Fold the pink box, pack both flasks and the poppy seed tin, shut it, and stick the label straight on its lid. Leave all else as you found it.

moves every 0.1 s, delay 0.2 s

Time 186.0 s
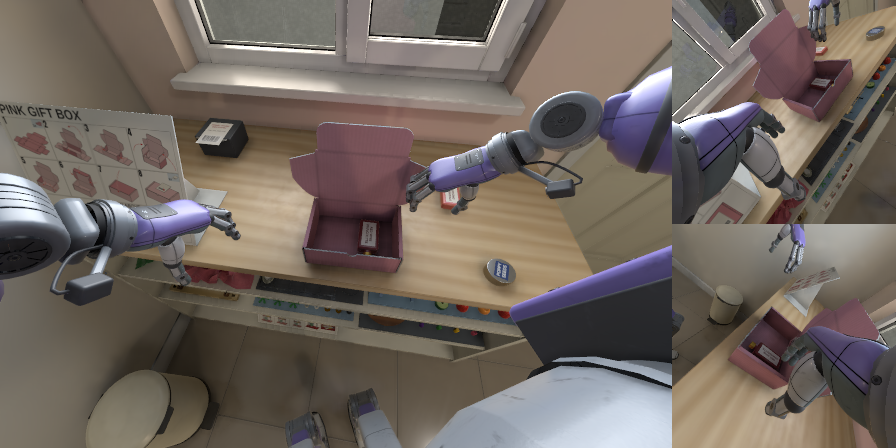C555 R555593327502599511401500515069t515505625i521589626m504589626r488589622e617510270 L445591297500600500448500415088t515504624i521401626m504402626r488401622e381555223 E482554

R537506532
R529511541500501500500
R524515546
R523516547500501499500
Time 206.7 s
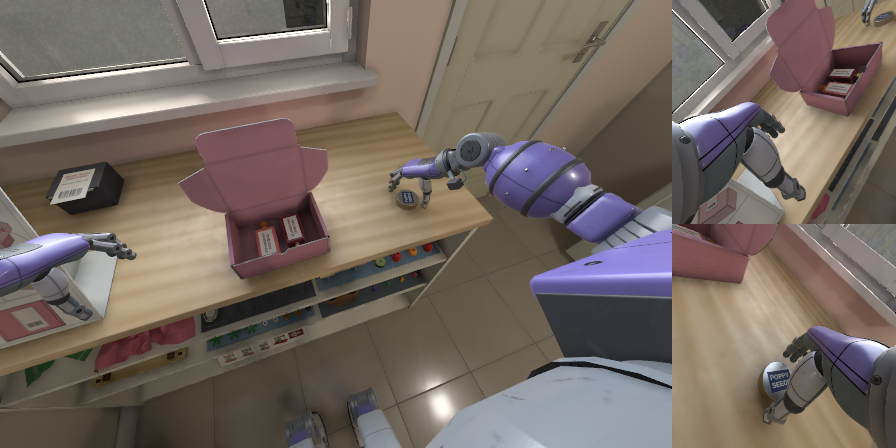C555 R549628364500600500423500563086t515497624i521597625m504597625r487597622e600567285 L404595286500600500488500401088t515504624i521401626m504402626r488401622e378529193 E482554

hold
Rt500504500i500497500m500497500r500497500
R500501500t500509500i500491500m500492500r500491500
Rt500513500i500488500m500488500r500488500
R500502500t500512500i500488500m500488500r500488500
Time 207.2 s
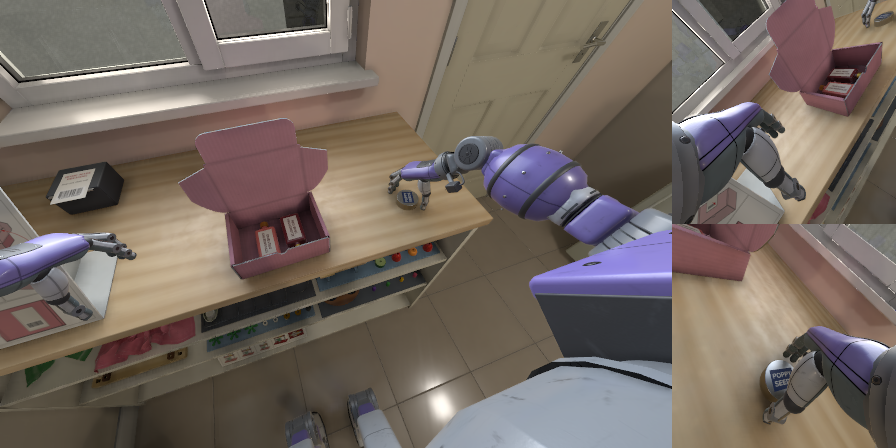C555 R549628364500600500423500563082t515499624i521595625m504596625r487596621e600568285 L404595286500600500488500401088t515504624i521401626m504402626r488401622e378529193 E482554

Rt500512500i500488500m500488500r500488500
Rt500499500i500489500m500488500r500489500
Rt500505500i500498500m500501500r500498500
Rt501517498i500495499m500501499
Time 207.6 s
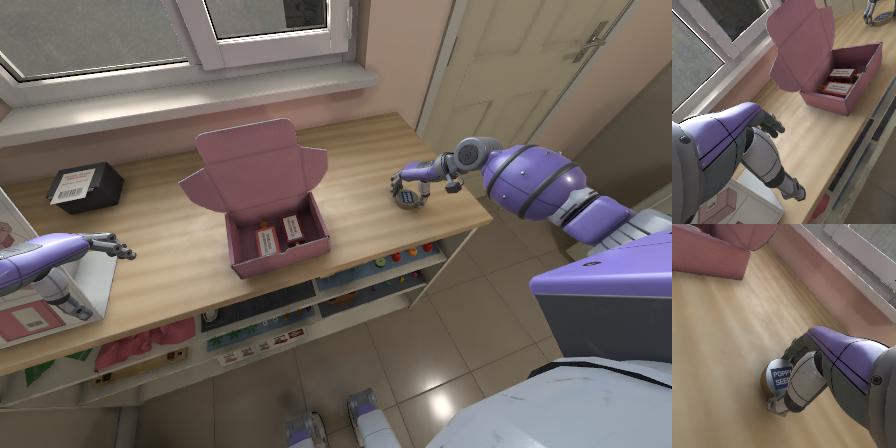C555 R549629364500600500423500563056t515511624i521582625m504581626r487580622e599568285 L404595286500600500488500401088t515504624i521401626m504402626r488401622e378529193 E482554

Rt502530496i500492499m500500499
Rt502525496i500488498m500495498
R500497500t502525496i499481498m500488498r500497500
R500481500r500496500
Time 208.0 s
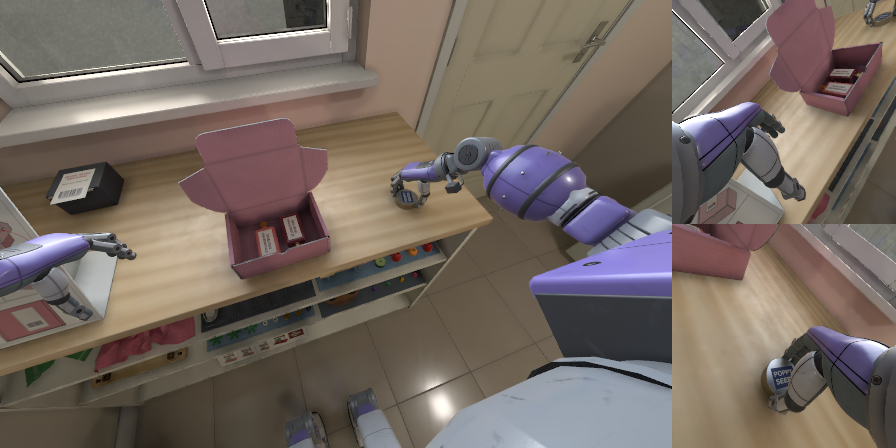C555 R549629364500600500423500563054t515514624i521584625m504583625r487579622e599568285 L404595286500600500488500401088t515504624i521401626m504402626r488401622e378529193 E482554

R500463500
R497454499m501490498
R491457496500498500500
R477467492500493500500
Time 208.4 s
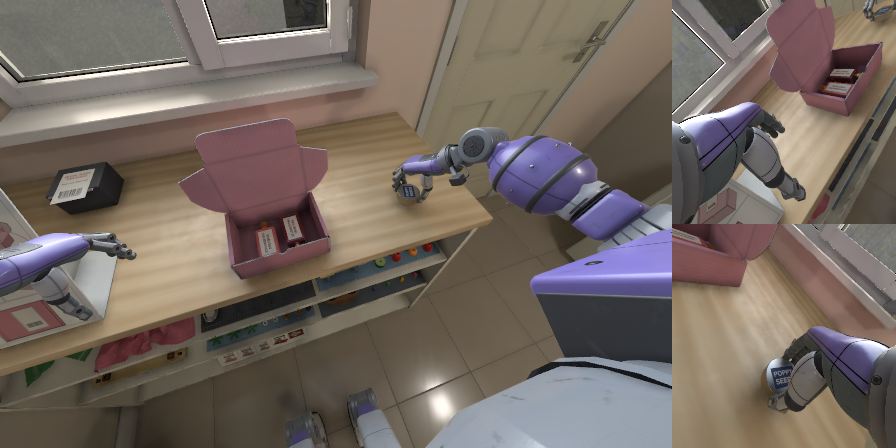C555 R549619364500600500423500564054t515513625i521582625m503581625r487576622e603563285 L404595286500600500488500401088t515504624i521401626m504402626r488401622e378529193 E482554

R462479487500489500500
R452490484500486500500
R449496483500485500500
R448500482499485501500
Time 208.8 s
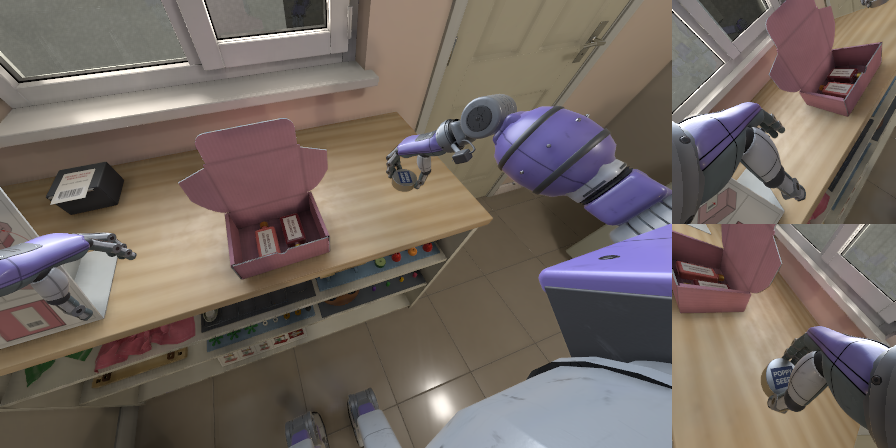C555 R537606360500600501416500554054t515513625i521582625m504581625r487576622e600563289 L404595286500600500488500401088t515504624i521401626m504402626r488401622e378529193 E482554

R449500483500486501500
R449500483500485500500
R450500483500485500500
R448500483500485501500
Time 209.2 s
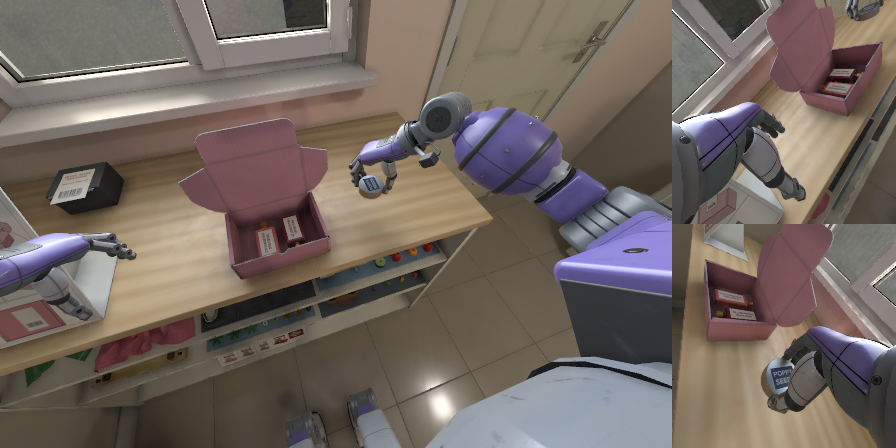C555 R515606352500600501406500534054t515513625i521582625m504581625r487576622e588569295 L404595286500600500488500401088t515504624i521401626m504402626r488401622e378529193 E482554

R448500483500486501500
R448500482500486500500
R448500482500485500500
R450500483500485500500
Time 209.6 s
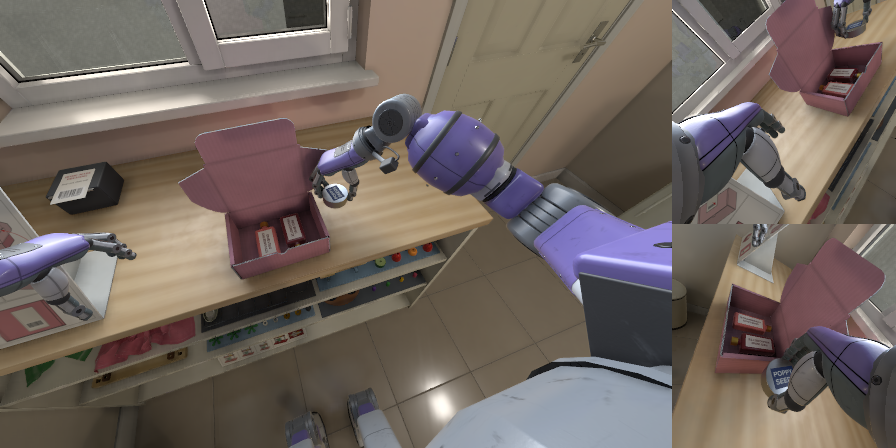C555 R492606344500600500401500513054t515513625i521582625m504581625r487576622e573573302 L404595286500600500488500401088t515504624i521401626m504402626r488401622e378529193 E482554

R453500485500487500500
R471500490500492500500
R491500496
R500499500500500501500
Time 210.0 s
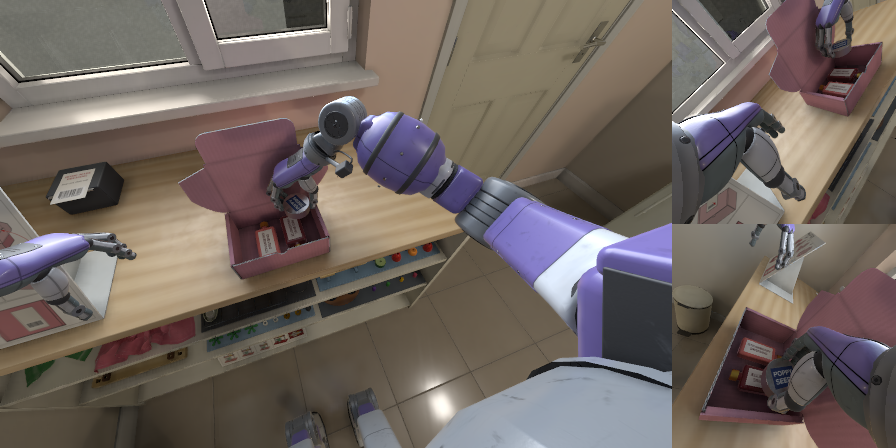C555 R471607337500600500400500492054t515513625i521582625m504581625r487576622e557574306 L404595286500600500488500401088t515504624i521401626m504402626r488401622e379529193 E482554

hold
hold
hold
R500513500t501526495m501491499
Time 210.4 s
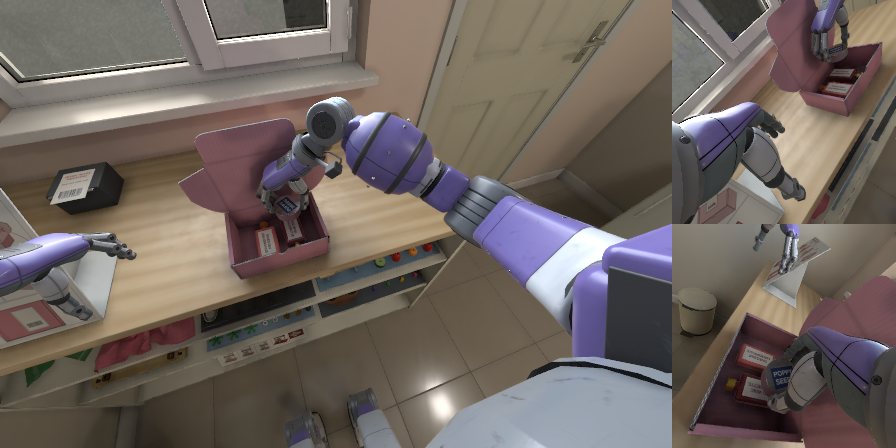C555 R471606337500600500400500491054t515513625i521582625m504581625r487576622e557574306 L404595286500600500488500401088t515504624i521401626m504402626r488401622e378529193 E482554

R499526500
R499532500
R500529500
R501522500e500504497
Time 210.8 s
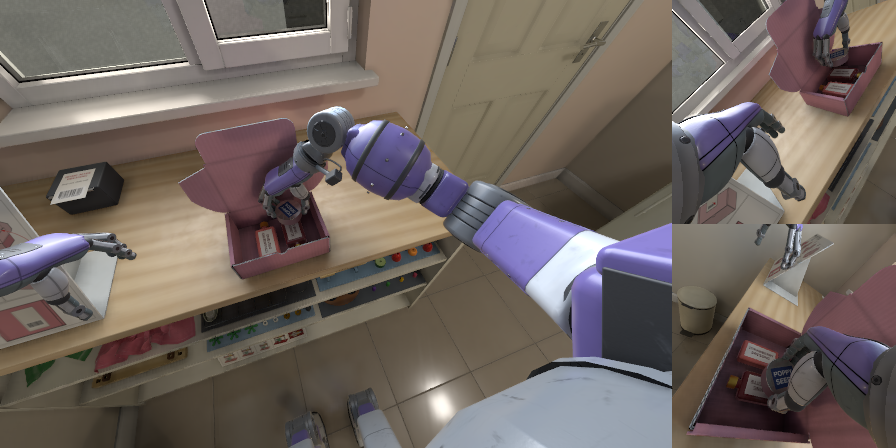C555 R470614337500600500400500491054t515513625i521582625m504581626r487576622e556577304 L404595286500600500488500401088t515504624i521401626m504402626r488401622e378529193 E482554

R500515500
R500506501
hold
hold
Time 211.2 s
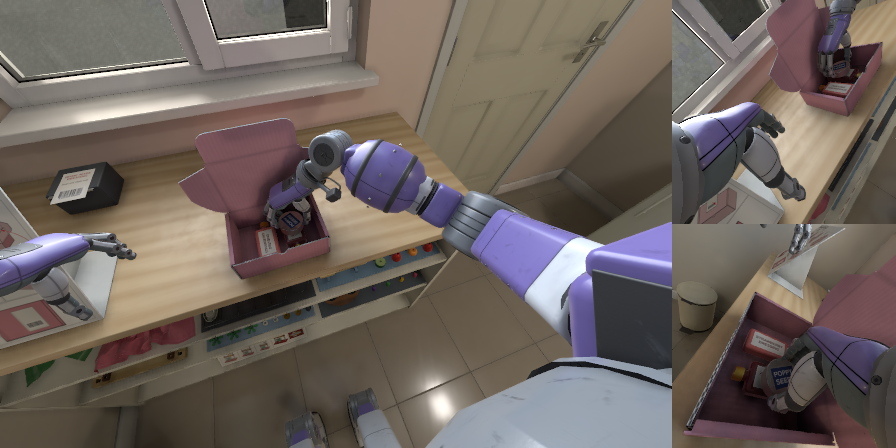C555 R470622337500600500400500491054t515513625i521582625m504581626r487576622e556579303 L404595286500600500488500401088t515504624i521401626m504402626r488401622e378529193 E482554

Rt501520497i499487499m500493499 Lt500498500i500501500m500502500r500503500
R500500500t500507500i500496500m500498500 Lt500492500i500507500m500508500r500508500
R500499500t500499500i500501500m500501500r500501500 Lt500489500i500510500m500511500r500511500
Rt500499500i500501500m500501500r500502500 Lt500495500i500510500m500504500r500505500
R500498500t500499500i500502500m500502500r500503500 Lt500496500i500502500m500504500r500504500
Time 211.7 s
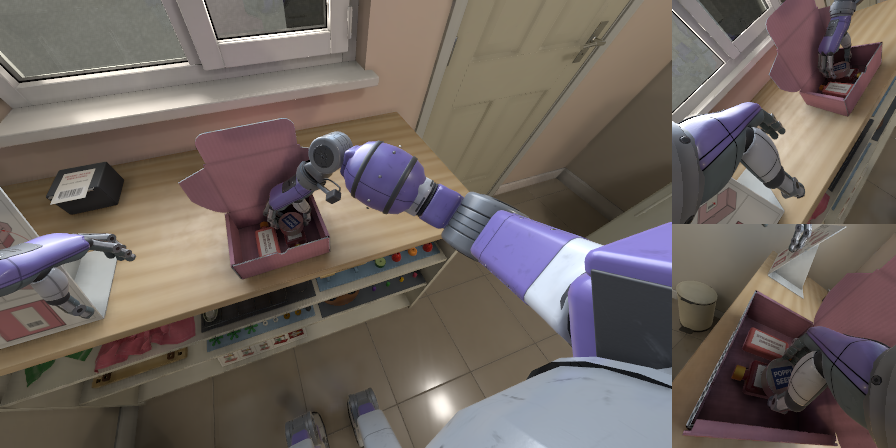C555 R470622337500600500400500491056t515512625i521583626m504582626r487576622e556579303 L404595286500600500488500401074t515497625i521408626m504409626r488409622e378529193 E482554

R500496500t500498500i500502500m500502500r500503500 Lt500501500i500498500m500500499
R500488500t500495500i500504500m500504500r500506500 Lt500496500i500499500m500502500
R500479500r500509500 L500499502500499500500t500499500m500502500
R501466500t500498500i500501500m500501500r500507500 L504494510500497497500t500498499i500502499
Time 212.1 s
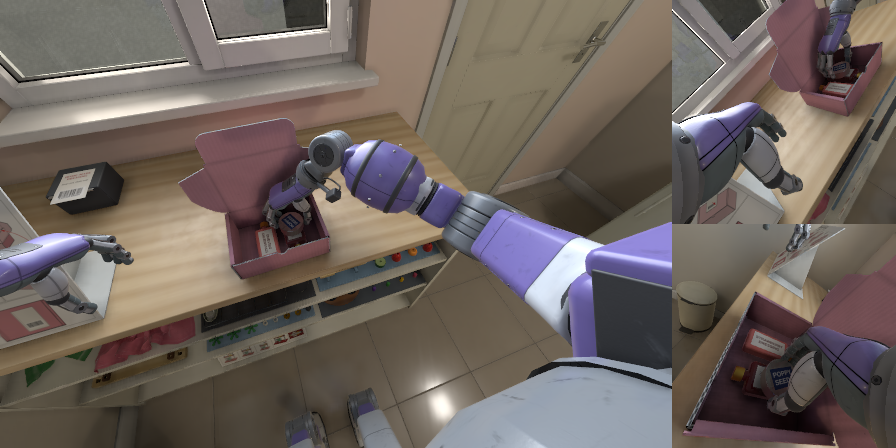C555 R470620337500600500400500491062t515509625i521586626m504585626r487580622e557578303 L404595286500600500488500401069t515495625i521410626m504412625r488413622e378529193 E482554

R504457499499503500500i500499500 L508489519500496495500i500502500
R515457497497511501500 L509487523500495494500t500496500i500501500m500502500
R528462494494520503500 L509487523500494493500t500500501i500501500m500500499
R537466493492527504500 L510486523500494493500m500499500
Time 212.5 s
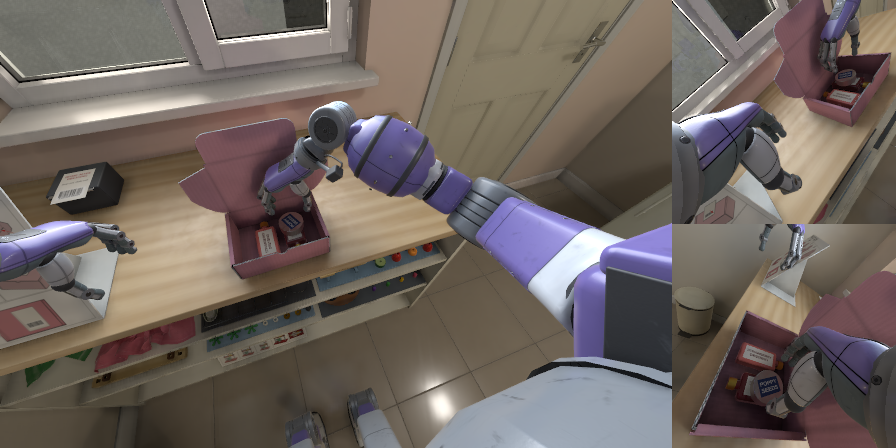C555 R473604336499600499400499498065t515507625i521587626m504587626r487587622e561573306 L407591293506600500494500400064t515492624i521412626m504414625r488413622e378535198 E482554

R539470494491529504500 L511486523501494493500t500502500m500499500
R538473500492529504500 L510487523501494493500
R537474507492530504500 L509487524500494493500
R534477516491530504500 L509487523500494493500
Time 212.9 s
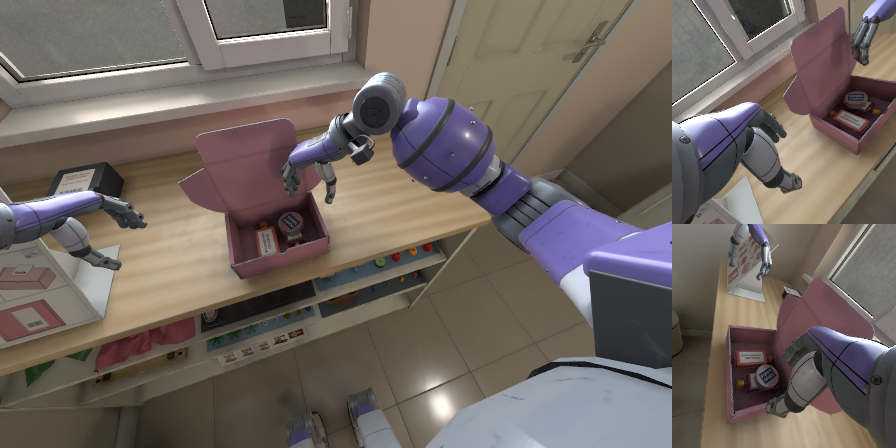C555 R489590334490599490408495539065t515507625i521587626m504586626r487587622e578571301 L411585303517598502503501400065t515493625i521413625m504413625r488413622e377543207 E482554

R532480525491529504500 L509487523500495494500
R530481532492529504500 L509487523500495494500
R528483534492528504500 L509488522500495494500
R517491522495517502500 L506493513501496496500
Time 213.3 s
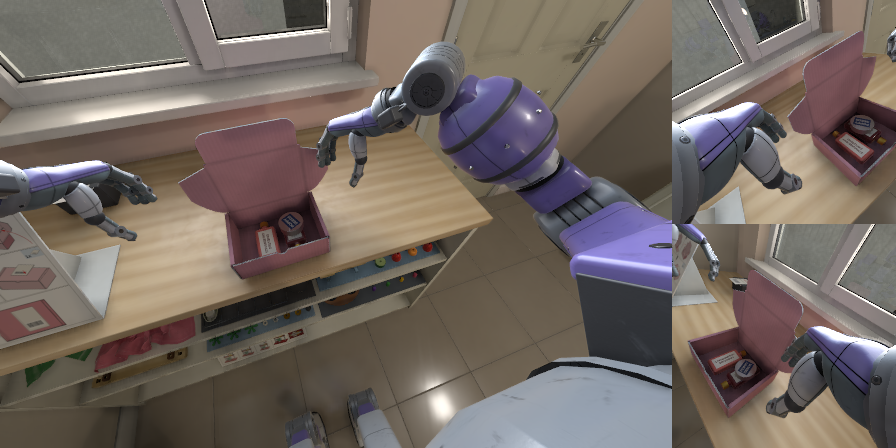C555 R503580344478596484435497576065t515507625i521587626m504586626r487587622e587566298 L416579313527596503511500401065t515493624i521413625m504413625r488413622e379549219 E482554

hold
hold
hold
hold
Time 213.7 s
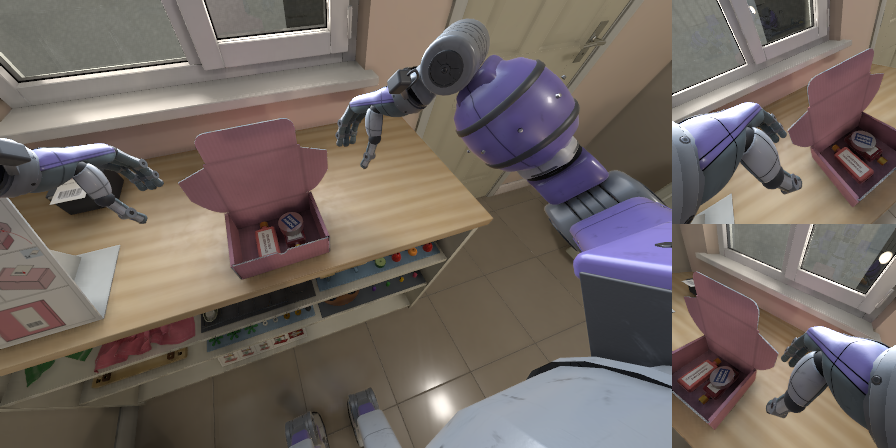C555 R507578350474595484447500585065t515507625i521587626m504586626r487587622e588565298 L417578317530595505515500401065t515493624i521413625m504413625r488413622e379550222 E482554

R500500500
R496499504500503501500t500504500i500496500m500495500r500495500 L500499506500497499500t500495500i500505500m500505500r500505500
R488497512499508503500 L501498517500492497500
R482497519498511505500i500496500m500495500r500495500 L502497526501489496500t500495500i500505500m500505500r500505500
R480497522497512505500t500504500i500496500m500494500r500495500 L502497529501488495500t500496500i500505500m500505500r500505500
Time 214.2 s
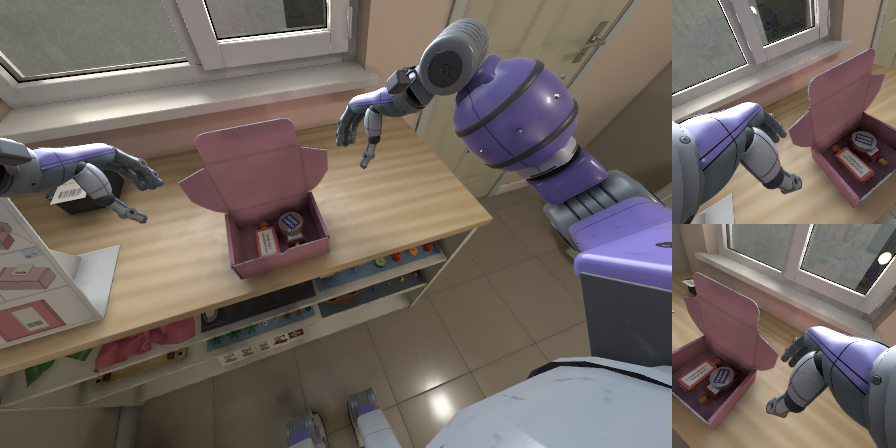C555 R505577351472595485450499586061t515509625i521585626m504584626r487584622e586566300 L417577319531595506518500402060t515491624i521416625m504416625r488415622e380552225 E482554

R481498520498512504500i500495500m500494500r500495500 L503498527501487495500t500496500i500505500m500505500r500505500
R481499518498512504500t500504500i500495500m500494499r500495500 L505499526502488495500t500496500i500505500m500505500r500505500
R482503513499510504500t500504500i500495500m500494500r500495500 L506503521502490497500t500496500i500505500m500505500r500505500
R484508507500506503500t500504500i500494500m500494500r500495500 L507508515501494498500t500496500i500505500m500505500r500505500
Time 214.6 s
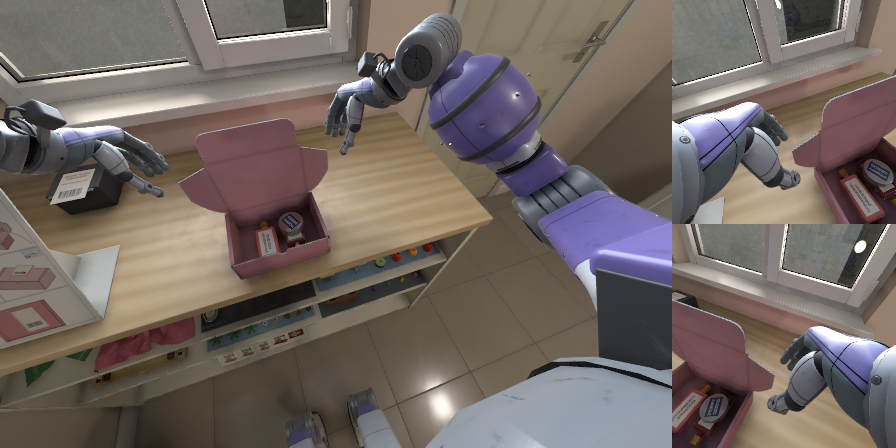C555 R497576360464592486466500594050t515513625i521579626m504577626r487578622e576567304 L419576331537592514536499407049t515486624i521422625m504422625r488422622e384556235 E482554

R487512501t500504500i500494500m500495500r500495500 L509512509501497499500t500496500i500505500m500505500r500505500
R489514498500501500500t500505500i500494500m500494500r500495500 L510514505t500496500i500505500m500505500r500505500
R490515497t500505500i500494500m500494500r500495500 L510515503t500496500i500505500m500505500r500505500
R490515496t500505500i500494500m500494500r500495500 L510516503t500496500i500505500m500505500r500505500e503505503
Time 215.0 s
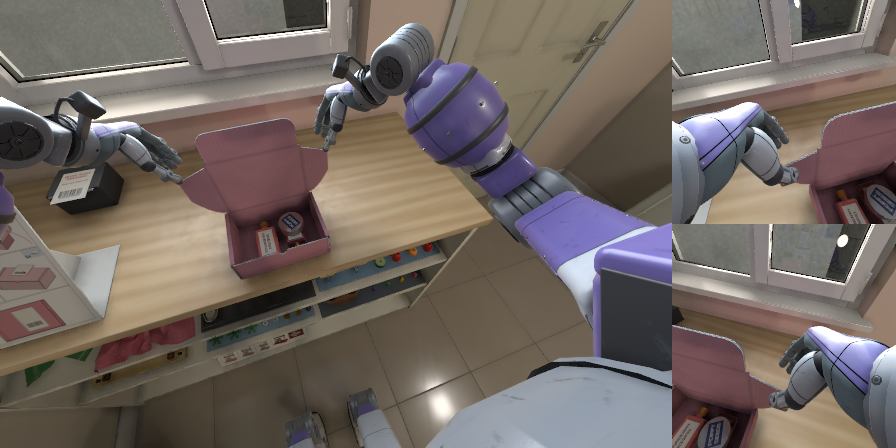C555 R490580362460591488473500596039t515518625i521572626m504570626r487572622e571570304 L422580337538591518543500410038t515481624i521428625m504428625r488428622e387559239 E482554

R492512497t500506500i500494500m500494500r500495500 L508512503t500495500i500505500m500505500r500505500
R496507498t500506500i500494500m500494500r500495500 L504506502t499495500i500505500m500505500r500505500
R499502500t500506500i500494500m500494500r500495500 L501502500t499495500i500505500m500505500r500505500
Rt500506500i500494500m500494500r500495500 L501502500t500495500i500506500m500505500r500505500
